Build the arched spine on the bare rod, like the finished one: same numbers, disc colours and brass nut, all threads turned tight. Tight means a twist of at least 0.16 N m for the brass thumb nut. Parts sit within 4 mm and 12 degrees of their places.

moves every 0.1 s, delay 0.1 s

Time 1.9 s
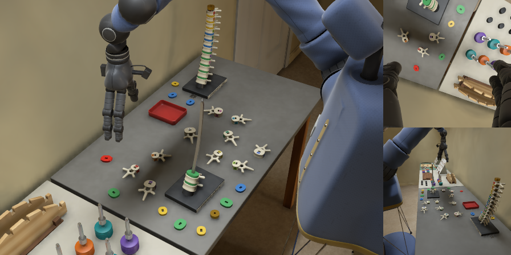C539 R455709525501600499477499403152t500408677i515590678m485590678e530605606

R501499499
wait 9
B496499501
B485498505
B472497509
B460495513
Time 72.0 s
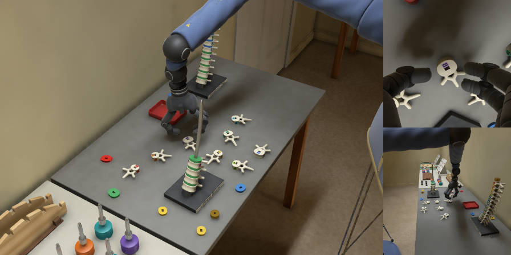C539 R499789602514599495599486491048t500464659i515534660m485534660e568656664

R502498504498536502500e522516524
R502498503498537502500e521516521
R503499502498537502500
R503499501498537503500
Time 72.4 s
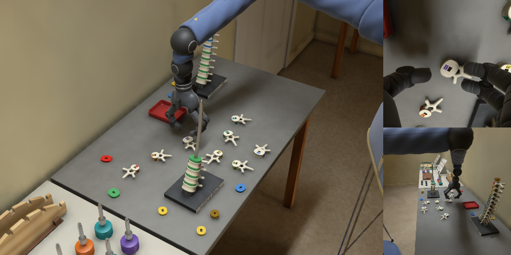C539 R500788603506599486579487440048t500464659i515534660m485534660e577662674

R502498499498537504500e520511517
R503498498499536503500
R503498497499536503500
R504499496500537503500
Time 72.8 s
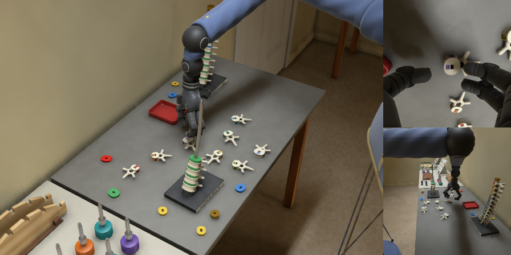C539 R500788603493599485535488407048t500464659i515534660m485534660e586667681

R504499496500537503500
R503498494501537503500
R503499494501536503500e492501494
R503499493502536502500
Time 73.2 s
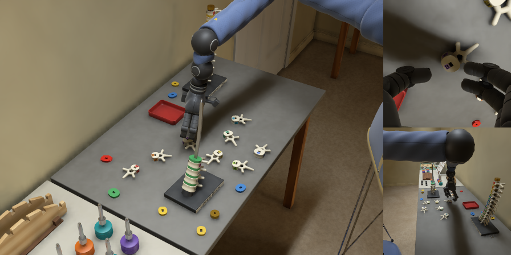C539 R501788602482598493479489403048t500464659i515534660m485534660e588671682

R503498493502537502500
R503498493502536502500e479499483
R503499494502535501500e474485477
R502498494502528501500e476484478
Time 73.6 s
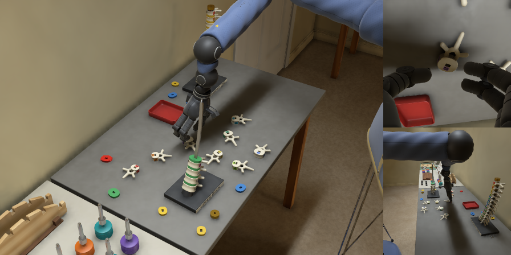C539 R502788600479598507431490428048t500464659i515534660m485534660e580670676

R501497495502519501500e482486482
R502498498501510500500
hold
hold
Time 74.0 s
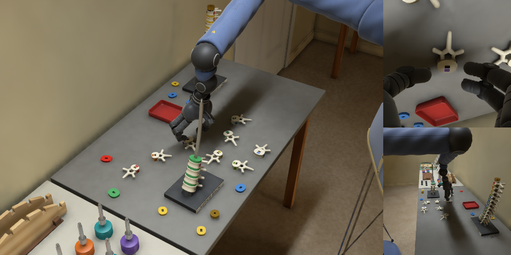C539 R503788599482597515413491452048t500464659i515534660m485534660e572663669

hold
hold
hold
R500503500
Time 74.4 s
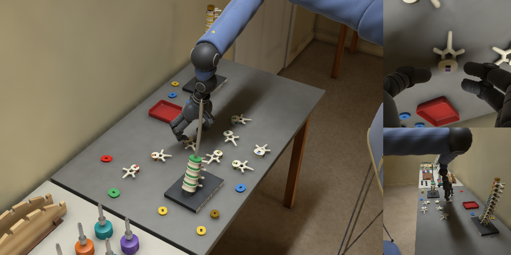C539 R503788599482597515412491452048t500464659i515534660m485534660e572663669

R499508501500501500500
R498513501
R497516502
R498516502
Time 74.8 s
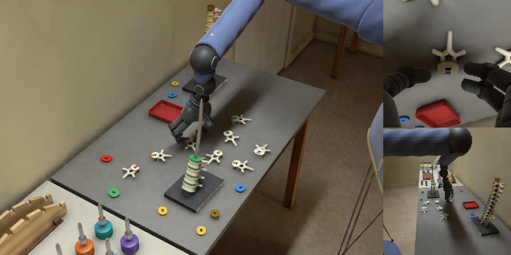C539 R502792599482597515412491453048t500464659i515534660m485534660e572666669

R498514501
R498510501e497506498
R499505500
R500501499
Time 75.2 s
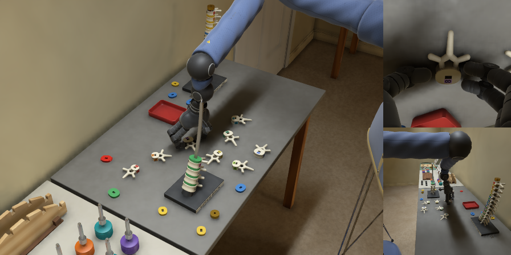C539 R501799601483597516412492453048t500464659i515534660m485534660e571669668

hold
Rt500503500i500496500m500496500
Rt500511500i500488500m500488500
hold
